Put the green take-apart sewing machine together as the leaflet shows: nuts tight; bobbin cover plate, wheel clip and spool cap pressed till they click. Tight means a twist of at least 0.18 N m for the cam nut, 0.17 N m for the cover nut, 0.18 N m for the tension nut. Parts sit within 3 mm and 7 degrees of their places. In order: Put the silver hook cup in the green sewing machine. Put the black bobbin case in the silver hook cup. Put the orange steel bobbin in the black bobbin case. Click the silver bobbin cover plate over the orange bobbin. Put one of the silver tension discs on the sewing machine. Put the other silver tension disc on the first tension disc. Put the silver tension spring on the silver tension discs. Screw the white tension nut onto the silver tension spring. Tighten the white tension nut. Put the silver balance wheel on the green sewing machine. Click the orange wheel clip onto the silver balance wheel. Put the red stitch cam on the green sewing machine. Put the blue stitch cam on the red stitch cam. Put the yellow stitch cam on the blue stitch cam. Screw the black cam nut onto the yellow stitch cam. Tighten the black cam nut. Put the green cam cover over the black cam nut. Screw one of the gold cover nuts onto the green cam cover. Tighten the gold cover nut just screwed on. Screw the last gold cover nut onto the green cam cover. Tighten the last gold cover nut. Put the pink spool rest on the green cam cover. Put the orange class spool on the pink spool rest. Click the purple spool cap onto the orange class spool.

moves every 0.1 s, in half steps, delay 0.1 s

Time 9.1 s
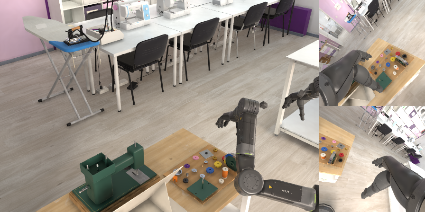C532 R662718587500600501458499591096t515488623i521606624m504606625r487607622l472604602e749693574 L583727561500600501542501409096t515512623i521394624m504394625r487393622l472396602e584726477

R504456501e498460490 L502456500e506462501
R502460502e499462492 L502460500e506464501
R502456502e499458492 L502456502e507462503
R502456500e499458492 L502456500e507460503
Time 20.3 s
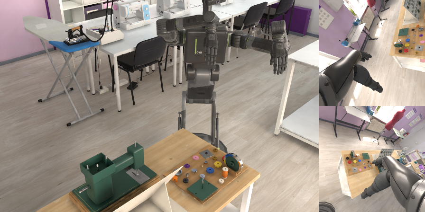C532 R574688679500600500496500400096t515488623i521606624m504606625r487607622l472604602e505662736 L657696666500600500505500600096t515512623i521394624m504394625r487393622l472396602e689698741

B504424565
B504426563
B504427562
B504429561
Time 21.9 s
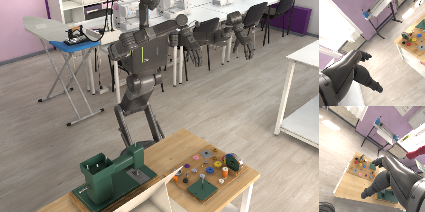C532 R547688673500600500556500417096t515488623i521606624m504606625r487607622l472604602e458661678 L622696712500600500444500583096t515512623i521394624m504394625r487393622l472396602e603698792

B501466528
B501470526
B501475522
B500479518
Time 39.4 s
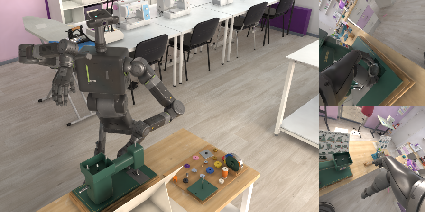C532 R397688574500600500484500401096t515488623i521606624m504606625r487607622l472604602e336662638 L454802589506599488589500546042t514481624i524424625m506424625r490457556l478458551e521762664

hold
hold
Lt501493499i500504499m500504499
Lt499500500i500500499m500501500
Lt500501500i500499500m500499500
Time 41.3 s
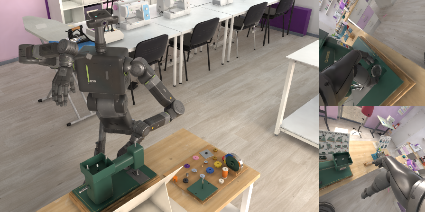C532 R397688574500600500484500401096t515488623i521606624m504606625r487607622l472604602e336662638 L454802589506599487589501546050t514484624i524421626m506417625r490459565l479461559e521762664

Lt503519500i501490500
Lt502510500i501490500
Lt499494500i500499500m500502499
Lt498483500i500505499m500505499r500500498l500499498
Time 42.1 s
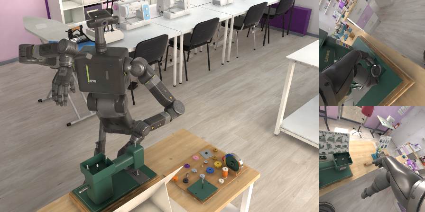C532 R397688574500600500484500401096t515488623i521606624m504606625r487607622l472604602e336662638 L454802589506599488589500546045t515484624i523425625m506424624r490460563l479461557e522762664

Lt500506500
Lt500506500r500500501l500500501
Lt501506501
L498498502t501505501i501498501
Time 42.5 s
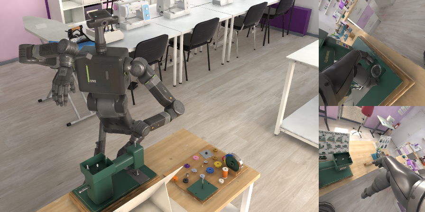C532 R397688574500600500484500401096t515488623i521606624m504606625r487607622l472604602e336662638 L454802589506599488589500546054t514488624i523419625m506418625r490460566l479461559e522762664

L498494502
L498488500
L498482500t500499500
L498476500t500498500
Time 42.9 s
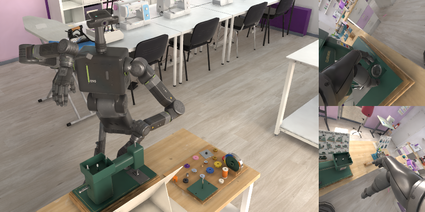C532 R398688574500600500484500401096t515488623i521606624m504606625r487607622l472604602e336662638 L454801589506599488589500546059t515492625i524417626m506418625r490460566l479461560e522762664

L498476502t500497500
L498480502i500501500
hold
hold
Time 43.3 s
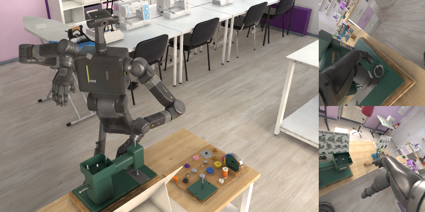C532 R397688574500600500484500401096t515488623i521606624m504606625r487607622l472604602e336662638 L454797589506599488589500546057t515489625i524417626m506418625r490460566l479461560e522761663

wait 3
L502490516t500496500i500504500m500505500
L511486533502498500500
L526482549504494497500i500505500
L539480559508490499500i499501500m500501500
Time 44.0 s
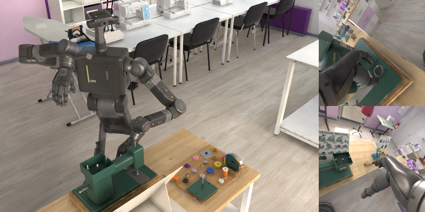C532 R397688574500600500484500401096t515488623i521606624m504606625r487607622l472604602e336662638 L455796592506599488589500546050t515486625i524421626m506421625r490460566l479461560e524760664

L560476564512486498500t500494499i499504499m500503499r500500499l500500499e553456553
L578476563516480498500t500499500i500501500m500501500r499500500l501500500
L592478557517476495500t500495499i500503499m500503499r500500499l500500499
L598478548519476493500t499501500i500499500m500499500r500500501l500500501
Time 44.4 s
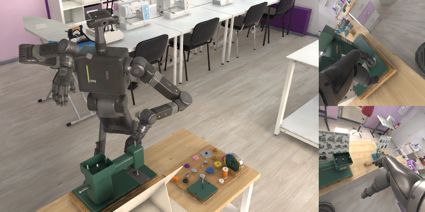C532 R398687574500600500484500401096t515488623i521606624m504606625r487607622l472604602e336662638 L467792604508600496584496554043t516482624i523424625m506424625r490460566l479461559e535752675

L603478539519474493500i500499500e543430554
L606478532519472491500e530450560
L609480526517468491500t500501500e513474559
L612480519515468490500
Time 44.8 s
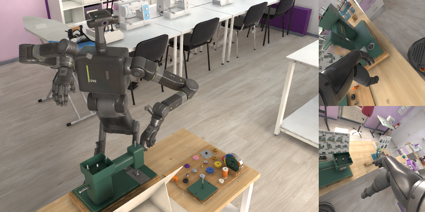C532 R398687574500600500484500401096t515488623i521606624m504606625r487607622l472604602e335662638 L487788613511599510572485567044t515483624i524424625m506424625r490460567l479461560e544738687

L614482515512466488500
L615482511510464488500
L615484509506462489500
L616484506504462489500
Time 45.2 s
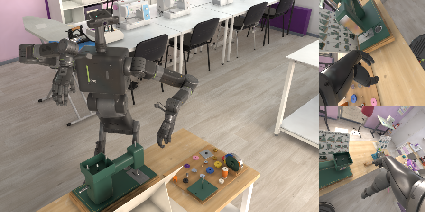C532 R397687574500600500484500401096t515488623i521606624m504606625r487607622l472604602e335662638 L510784616514597520554475580045t515483624i524423625m506423625r490460567l479461560e544737697

L616484502500462490500
L613484499497460490500
L609486499495460493500
L607486498491462493500
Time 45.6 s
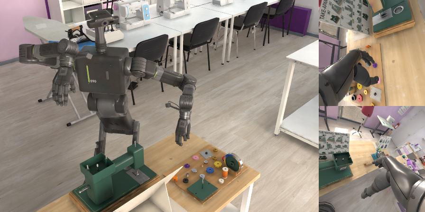C532 R398687574500600500484500401096t515488623i521606624m504606625r487607622l472604602e335662638 L533781617514596524530472591045t515483624i524423625m506423625r490460567l479461560e542739702

L607486496489462496500e494506511
L604488494487462496500e495504507
L602488492486462498500e498504500
L602490492486462498500
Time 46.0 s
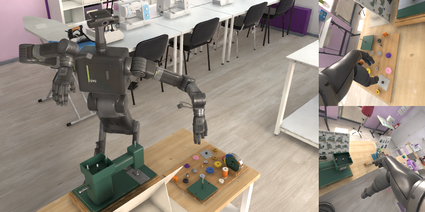C532 R398687574500600500484500401096t515488623i521606624m504606625r487607622l472604602e335661638 L554779616510597521504479598045t515483624i524423625m506423625r490460567l479461560e541740704

L604490490484464498500
L607490488482464501500
L609492485482466503500
L611496483484466502500
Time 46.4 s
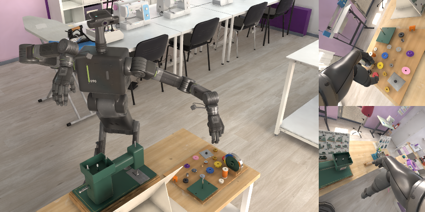C532 R398687574500600500484500401096t515488623i521606624m504606625r487607622l472604602e335662638 L575777614505599512479489597045t515483624i524423625m506423625r490460567l479461560e541741702

L612504479484468502500
L608516477486472502500
L591540476490482502500
L571566477496490501500
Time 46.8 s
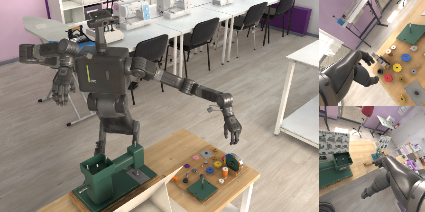C532 R398687574500600500484500401096t515488623i521606624m504606625r487607622l472604602e335662638 L598779609500600502458498591045t515483624i524423625m506423625r490460567l479461560e543740693

L540590486498496498500
L513598492
L496596499
L492580499
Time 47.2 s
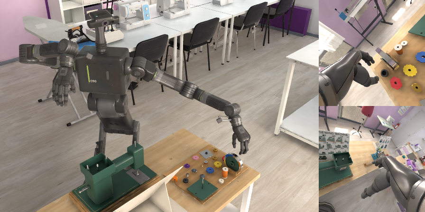C532 R398688574500600500484500401096t515488623i521606624m504606625r487607622l472604602e335662638 L608795606499600500454499589045t515483624i524423625m506423625r490460567l479461560e543741682

L492560501
L494544501
L496522501
hold
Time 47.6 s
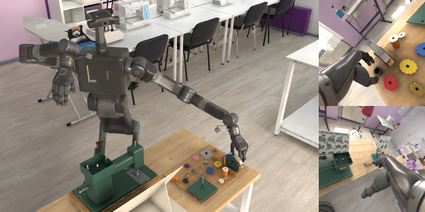C532 R397687574500600500484500401096t515488623i521606624m504606625r487607622l472604602e335662638 L607809606500600500454500589045t515483624i524423625m506423625r490460567l479461560e540745678

hold
L498496502
hold
hold
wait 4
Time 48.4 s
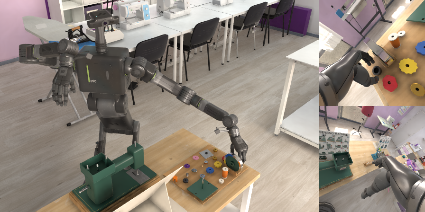C532 R398687574500600500484500401096t515488623i521606624m504606625r487607622l472604602e335662638 L607810606500600500454500589045t515483624i524423625m506423625r490460567l479461560e539746677

hold
L496496501
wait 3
L498506500
L496516499
L496520501
L496516501
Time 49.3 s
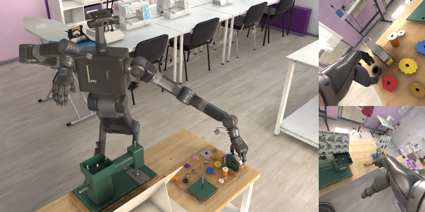C532 R397687574500600500484500401096t515488623i521606624m504606625r487607622l472604602e335662638 L607811606500600500454500589045t515483624i524423625m506423625r490460567l479461560e539746676

L498508502
hold
hold
hold
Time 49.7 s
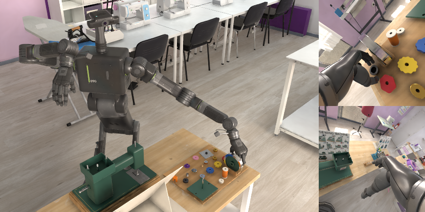C532 R397687574500600500484500401096t515488623i521606624m504606625r487607622l472604602e335662638 L607814606500600500454500589045t515483624i524423625m506423625r490460567l479461560e538747674

Lt500494500i500506500m500505500
Lt500490500i500510500m500510500
Lt500496500i500502500m500501500r500500499l500500499
Li500501500m500500501
Li500501500m500504500
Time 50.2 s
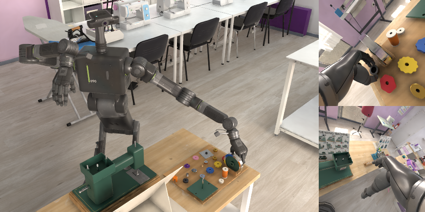C532 R397687574500600500484500401096t515488623i521606624m504606625r487607622l472604602e335662638 L607814606500600500454500589033t515477624i524429626m506429625r490460566l478461560e538747674

Lt500495499i500505499m500504499
Lt501489498i499507499m500505498r500499498l501500498
Lt500499500i500501500m501500500r500500501l501500500
Lt501496500i500502500m500503500r500499500
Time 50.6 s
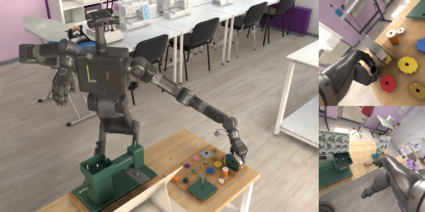C532 R397687574500600500484500401096t515488623i521606624m504606625r487607622l472604602e335662638 L607814606500600500454500589030t515476624i524431625m506431624r490460565l479461558e538747674

Lt501491498i499506499m500506499r500500498l500499498
Lt501486497i499507498m499508498l500500497
Lr500500497
Lt501486497i499508498m500507498r500500497l501500498
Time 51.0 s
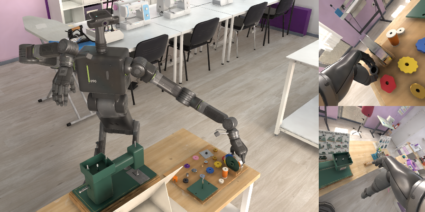C532 R397687574500600500484500401096t515488623i521606624m504606625r487607622l472604602e335662638 L607814606500600500454500589029t515476624i524432625m506432625r490460563l479460557e538747674

Lr500500497l501499498
Ll501499498
Lr500500497l500500498
hold
L496494501r500499497l500500498
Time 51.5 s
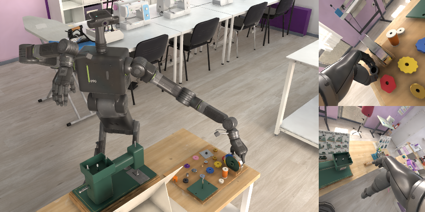C532 R397687574500600500484500401096t515488623i521606624m504606625r487607622l472604602e335662638 L607814606500600500454500589029t515476624i524432625m506433625r490460560l479460554e538747674

L496480503
L497460505
L496436515i499507499r499499499l500499499e521480541
L492422526
